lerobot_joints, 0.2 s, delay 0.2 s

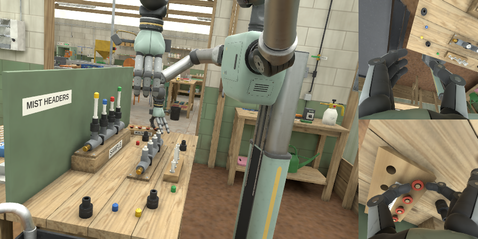R joints 91 78 -126 102 -56 -6 -8, 387 -486 40, -1 1 -100, -49 87 1, 28, tips 0 -24 128, 23 103 129, 0 22 131, -23 103 129. L joints 148 50 -142 101 -82 32 -144, 494 398 397, -1 0 -100, 0 -100 0, 47, tips 0 33 144, 23 -31 147, 0 -31 147, -23 -31 147. Torso joints 814. Base. Camera 512 1092 483, -16 -96 -22, -98 14 12
{"right_j1.pos": 90.8, "right_j2.pos": 77.8, "right_j3.pos": -125.7, "right_j4.pos": 101.6, "right_j5.pos": -55.7, "right_j6.pos": -5.8, "right_j7.pos": -7.7, "right_grip.pos": 22, "right_thumb_x.pos": 0.0, "right_thumb_y.pos": -24.0, "right_thumb_z.pos": 128.4, "right_index_x.pos": 23.0, "right_index_y.pos": 102.6, "right_index_z.pos": 129.0, "right_middle_x.pos": 0.0, "right_middle_y.pos": 21.7, "right_middle_z.pos": 130.5, "right_ring_x.pos": -23.0, "right_ring_y.pos": 102.6, "right_ring_z.pos": 129.1, "left_j1.pos": 148.0, "left_j2.pos": 50.5, "left_j3.pos": -142.4, "left_j4.pos": 101.0, "left_j5.pos": -82.0, "left_j6.pos": 31.8, "left_j7.pos": -143.6, "left_grip.pos": 37, "left_thumb_x.pos": 0.0, "left_thumb_y.pos": 33.4, "left_thumb_z.pos": 144.5, "left_index_x.pos": 23.0, "left_index_y.pos": -30.9, "left_index_z.pos": 146.6, "left_middle_x.pos": 0.0, "left_middle_y.pos": -30.9, "left_middle_z.pos": 146.6, "left_ring_x.pos": -23.0, "left_ring_y.pos": -30.9, "left_ring_z.pos": 146.6, "t1.pos": 813.9, "forward.pos": 0.0, "left.pos": 0.0, "turn_left.pos": 0.0}

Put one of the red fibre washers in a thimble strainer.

{"right_j1.pos": 91.0, "right_j2.pos": 77.7, "right_j3.pos": -125.6, "right_j4.pos": 101.7, "right_j5.pos": -55.9, "right_j6.pos": -5.7, "right_j7.pos": -8.0, "right_grip.pos": 15, "right_thumb_x.pos": 0.0, "right_thumb_y.pos": -19.0, "right_thumb_z.pos": 128.4, "right_index_x.pos": 23.0, "right_index_y.pos": 102.5, "right_index_z.pos": 129.1, "right_middle_x.pos": 0.0, "right_middle_y.pos": 16.7, "right_middle_z.pos": 130.5, "right_ring_x.pos": -23.0, "right_ring_y.pos": 102.7, "right_ring_z.pos": 129.0, "left_j1.pos": 148.0, "left_j2.pos": 50.5, "left_j3.pos": -142.4, "left_j4.pos": 101.0, "left_j5.pos": -81.9, "left_j6.pos": 31.8, "left_j7.pos": -143.6, "left_grip.pos": 37, "left_thumb_x.pos": 0.0, "left_thumb_y.pos": 33.2, "left_thumb_z.pos": 144.5, "left_index_x.pos": 23.0, "left_index_y.pos": -31.7, "left_index_z.pos": 146.0, "left_middle_x.pos": 0.0, "left_middle_y.pos": -31.7, "left_middle_z.pos": 146.0, "left_ring_x.pos": -23.0, "left_ring_y.pos": -31.7, "left_ring_z.pos": 146.0, "t1.pos": 813.9, "forward.pos": 0.1, "left.pos": 0.0, "turn_left.pos": 0.0}
